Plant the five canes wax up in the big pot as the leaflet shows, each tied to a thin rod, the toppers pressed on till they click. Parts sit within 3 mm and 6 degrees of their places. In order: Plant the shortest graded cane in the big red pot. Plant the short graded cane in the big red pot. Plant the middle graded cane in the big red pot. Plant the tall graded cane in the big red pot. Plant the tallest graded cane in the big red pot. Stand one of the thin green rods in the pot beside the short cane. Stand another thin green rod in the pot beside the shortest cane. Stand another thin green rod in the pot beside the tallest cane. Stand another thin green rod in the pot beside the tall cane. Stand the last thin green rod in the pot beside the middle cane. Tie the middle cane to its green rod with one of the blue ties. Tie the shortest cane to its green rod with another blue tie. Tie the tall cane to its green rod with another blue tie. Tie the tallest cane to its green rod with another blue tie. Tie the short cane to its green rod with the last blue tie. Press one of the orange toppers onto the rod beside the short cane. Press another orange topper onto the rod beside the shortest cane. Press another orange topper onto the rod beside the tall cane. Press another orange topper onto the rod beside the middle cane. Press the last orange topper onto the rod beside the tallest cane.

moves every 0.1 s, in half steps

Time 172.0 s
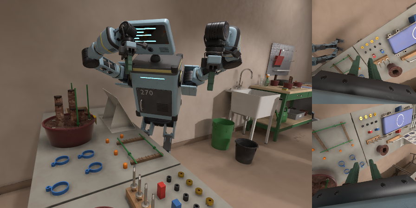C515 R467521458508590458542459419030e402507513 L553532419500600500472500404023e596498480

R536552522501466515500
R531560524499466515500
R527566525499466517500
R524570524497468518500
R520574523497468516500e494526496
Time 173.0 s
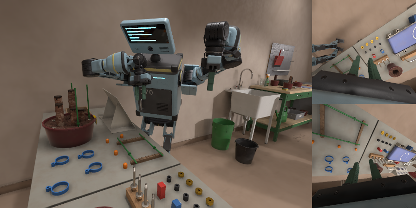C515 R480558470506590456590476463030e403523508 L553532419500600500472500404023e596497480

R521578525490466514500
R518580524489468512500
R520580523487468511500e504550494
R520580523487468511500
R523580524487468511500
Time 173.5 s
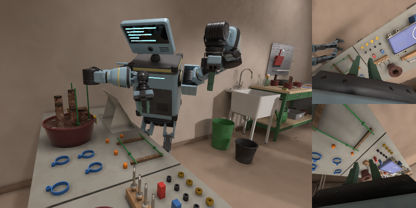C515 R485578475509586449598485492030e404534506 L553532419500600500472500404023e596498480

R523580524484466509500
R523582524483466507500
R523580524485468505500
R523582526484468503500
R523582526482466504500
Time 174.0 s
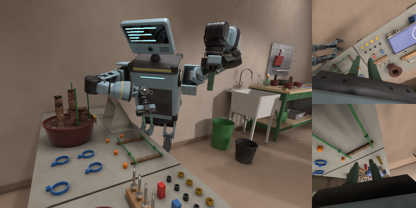C515 R492602482521578441596494527030e405547506 L553532419500600500472500404023e596497480

R523582526482468502500
R522580522485472501500
R517574520487476500500
R510558511491486499500
R504540507497494499500
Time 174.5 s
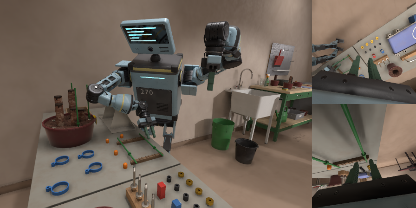C515 R497621487534571438588501548030e406560509 L553532419500600500472500404023e596498480

R501520502
hold
hold
R499500498
R499502498
R499512498
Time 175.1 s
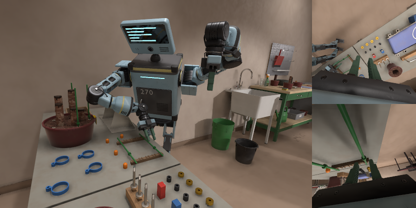C515 R497625488535570438587500549030e406562510 L553532419500600500472500404023e596497480

R500526500
R501536502
R501540502
R500536500
R500526500
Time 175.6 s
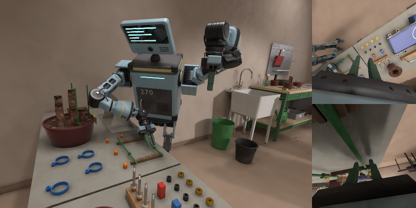C515 R497634488535571438587501549030e407567512 L553532419500600500472500404023e596498480

R498512501
hold
hold
R500500500500500500470
hold
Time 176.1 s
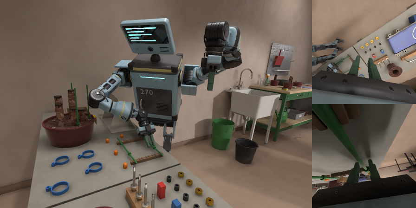C515 R497635488535570438587500549019e407568512 L553532419500600500472500404023e596497480

hold
hold
hold
hold
R500496500
R502484499
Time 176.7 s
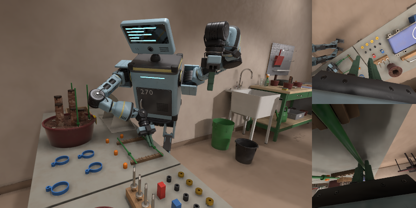C515 R497635488535571438587500549007e407568512 L553532419500600500472500404023e596498480

R502468499
R500452500
R498444501
R500452500
R499464498
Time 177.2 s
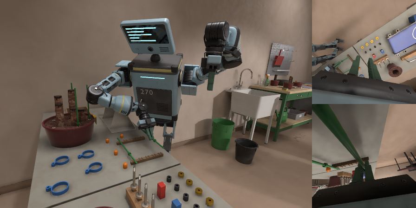C515 R497623488535571438587500549007e406561510 L553532419500600500472500404023e596497480

R491466492503506501500
R482460483508512504500
R468442473513520506500
R459424465518526509500
R455416464520530508500
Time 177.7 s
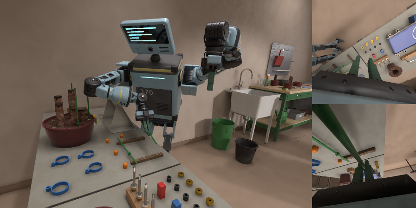C515 R490607482521578441594500534007e404549507 L553532419500600500472500404023e596497480

R451416465519530506500
R446420471521530506500
R442426477523530505500
R437436487522530503500
R433444494522530503500
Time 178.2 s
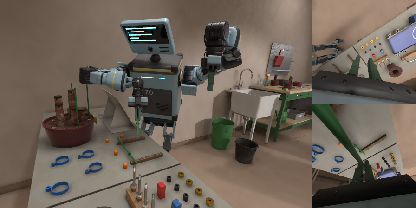C515 R474588476504589454600499507007e397533510 L553532419500600500472500404023e596498480

R428456504521530501500
R423464514521530501500
R421476523519528500500e452478539
R426486526516524499500
R442496523515518499500
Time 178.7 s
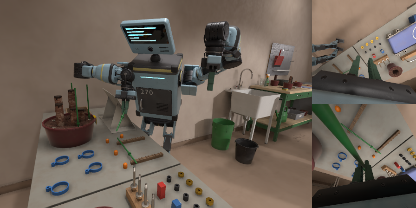C515 R456580481495595469599500484007e385526519 L553532419500600500472500404023e596498480

R460500519510514499500
R480500511
hold
hold
hold
B500498495
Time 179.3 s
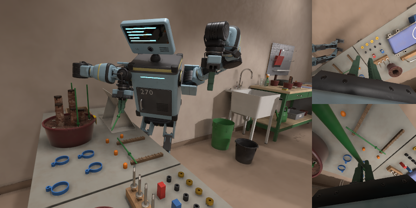C515 R451580483494596474598500478007e381527523 L553532419500600500472500404023e596498480

B499493482
B498486464
B497480448
B497476440
B497477441
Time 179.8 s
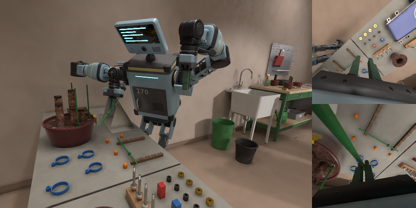C515 R431580495491596475593500464007e368527544 L523532417500600500458500409023e575498471

B497480450
B498487465
B499494484
hold
hold
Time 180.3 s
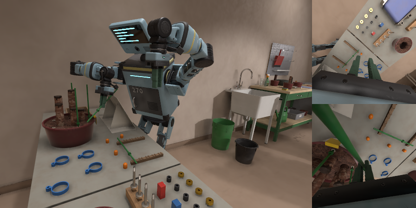C515 R417580507488596476589499454007e359527562 L500532419501600500449500414023e557497467

hold
hold
hold
hold
hold
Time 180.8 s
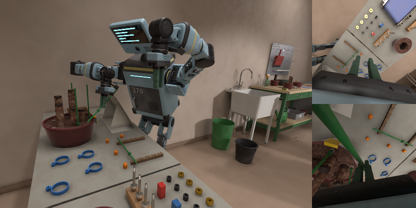C515 R417580506488596476589500455007e359527562 L501532419500600500449500414023e558498467

R497480497496506495500
R494458494493510490500
R488432489487516485500
R484414484483522480500
R482404483481524479500
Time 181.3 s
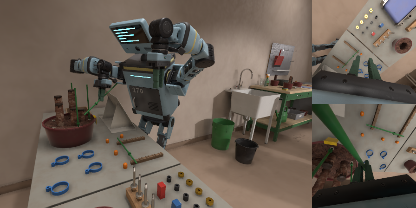C515 R416570504494595470584489447007e357523568 L501532419500600500449500414023e558498467

R481402481479524480500e488470540
R481408481477524480500e488474540
R479412481477524480500e489480537
R477424482477522480500e492486534
R475432481477522480500
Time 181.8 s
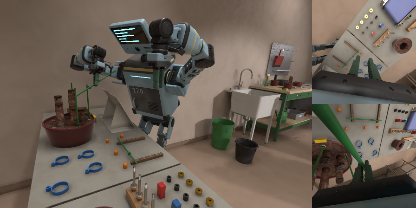C515 R410545500503587451566462435007e354517578 L501532419500600500449500414023e558498467

R475444481474522479500
R473460481474520479500
R473474481474518479500
R472486484474518477500
R472492484474516477500
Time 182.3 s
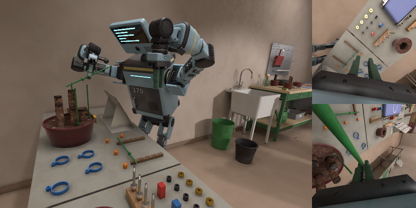C515 R402533495508570429542433438007e350521588 L501532419500600500449500414023e558498467

R470494485474516477500
R468494485473514475500
R464494486473510475500
R462492487473508475500
R461492490472506473500
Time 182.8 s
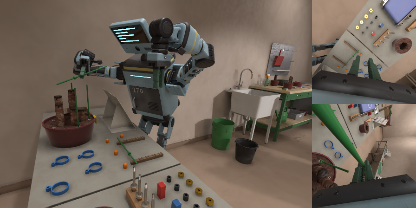C515 R393531491512549413518413454007e348530600 L501532419500600500449500414023e558498467

R460494492472504473500
R456494493474500473500
R453494496478494469500
R449494500480490471500
R450496501487488473500
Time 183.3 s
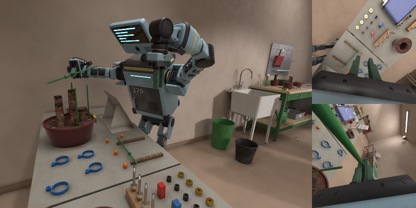C515 R381530490524524406494404474007e348537613 L501532419500600500449500414023e558498467

R455496504493486477500
R458496505498484480500e502530506
R451500512506480479500e502536493
R449502517514476479500
R449500519521476481500
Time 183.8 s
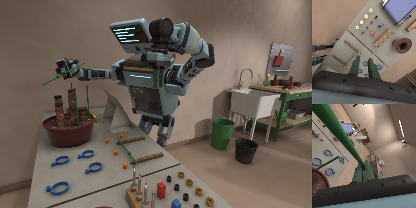C515 R368529493543518412479407470007e349543614 L501532419500600500449500414023e558497467

R454504519528478483500
R459502522532482488500
R461504521535486491500
R461506521535490493500
R463508521538494494500
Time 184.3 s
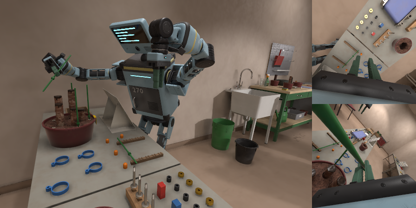C515 R357530498558533426475421445007e348541605 L501532419500600500449500414023e558497467

R465508522539496496500
R465510522539496496500
R467522521539498496500
R468532523539500496500e502478472
R468544523539502498500e501478477
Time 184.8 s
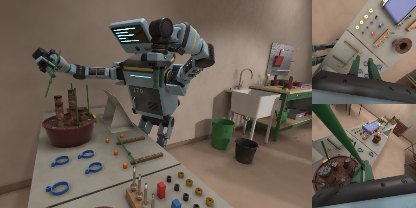C515 R347535505563555445473450418007e348536596 L501532419500600500449500414023e558497467

R468550523537504498500e501484479
R469558522537504498500e503492478
R471562522537506498500e503496478
R473568521539506496500
R472570524537506492500
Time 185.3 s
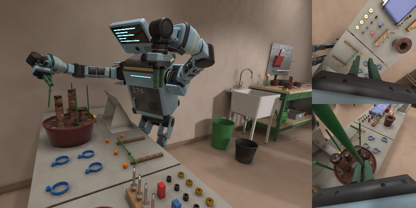C515 R339551511563569464467482407007e349534590 L501532419500600500449500414023e558497467

R477574520531506492500
R483572514523504493500
R490560507513502496500
R497542503
R500520500
